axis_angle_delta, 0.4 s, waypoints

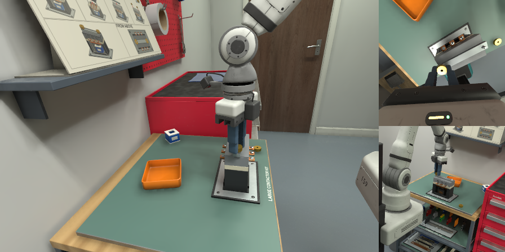R 470 24 953, -1 0 -100, -37 -93 0, 23. Base. Camera 429 458 1199, 31 -86 -40, -95 -31 -7

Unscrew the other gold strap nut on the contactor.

position: 0.0 -0.1 0.0; rotation: -0.15 -0.12 0.98 1.1; gripper: 3.4
